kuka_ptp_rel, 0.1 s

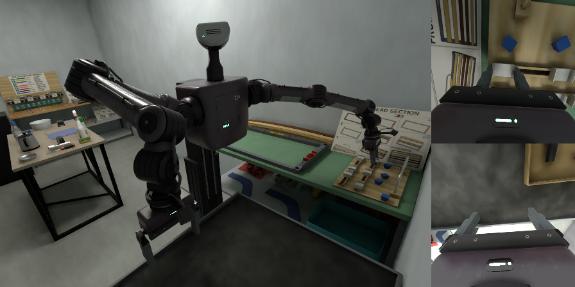R joints -3 123 -7 107 -69 29 111, 387 -475 1042, 0 0 -100, 0 -100 0, 110. L joints 84 37 135 25 60 21 16, 551 632 838, 24 0 -97, 1 -100 0, 46. Torso joints 733. Base. Camera 732 -625 1441, -69 60 -40, 68 72 -9

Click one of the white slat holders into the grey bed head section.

L: PTP_REL {A1 0.56, A2 -0.28, A3 -0.60, A4 0.65, A5 0.21, A6 -0.23, A7 -0.03}
L: GRIP(36.3)
